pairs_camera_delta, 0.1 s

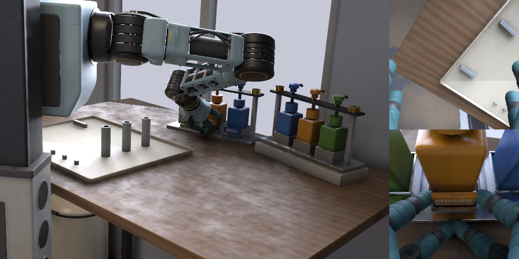R 38 -10 1640, 35 48 80, 85 18 -49, 38, tips 19 -27 130, 19 28 131, -19 5 130, -19 -5 130. L -484 -247 1587, -6 96 28, 99 8 -7, 112, tips 19 66 131, 19 -66 131, -19 -66 131, -19 66 131. Base. Camera 478, 6 -96 -28

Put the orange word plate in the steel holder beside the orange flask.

R: position x=+0 y=+6 z=+1 rotation rx=+0.2 ry=+0.1 rz=-0.1 grip=-15 thumb thumb_x=+0 thumb_y=+14 thumb_z=-4 index index_x=+0 index_y=-24 index_z=-8 middle middle_x=+0 middle_y=-19 middle_z=-11 ring ring_x=+0 ring_y=+20 ring_z=-11 | L: position x=+0 y=+0 z=+0 rotation rx=-0.1 ry=+0.0 rz=+0.0 | base forward=+0 left=+0 turn_left=+0.0
